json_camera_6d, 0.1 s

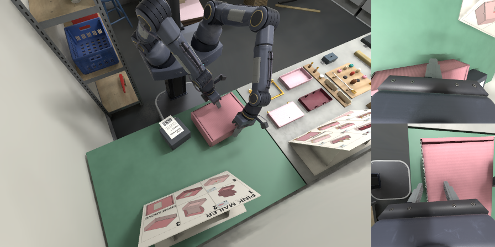R 160 -113 1006, 40 38 84, 48 69 -54, 53. L 247 54 944, -30 71 64, -82 15 -56, 0. Base. Camera 1754, -3 -45 -89
{"right": {"position": [0.160, -0.113, 1.006], "rotation": [0.783, -0.615, -0.095, 0.478, 0.692, -0.541], "gripper": 0.053}, "left": {"position": [0.247, 0.054, 0.944], "rotation": [0.493, 0.685, -0.536, -0.817, 0.154, -0.555], "gripper": 0.000}, "base": [0.000, 0.000, 0.000]}

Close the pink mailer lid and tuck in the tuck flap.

{"right": {"position": [0.159, -0.113, 1.009], "rotation": [0.787, -0.610, -0.096, 0.480, 0.702, -0.526], "gripper": 0.053}, "left": {"position": [0.248, 0.053, 0.944], "rotation": [0.493, 0.685, -0.536, -0.817, 0.154, -0.555], "gripper": 0.000}, "base": [0.000, 0.000, 0.000]}
